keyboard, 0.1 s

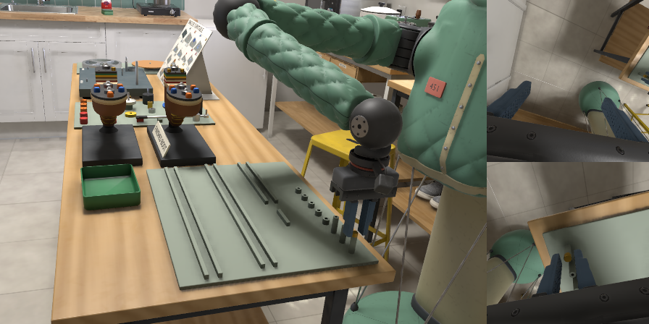R 243 444 771, 0 100 0, -96 0 -30, 21. L 415 151 461, 0 100 0, -45 0 89, 110. Base. Camera 1306, 3 39 92, 100 -7 0

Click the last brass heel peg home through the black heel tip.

-
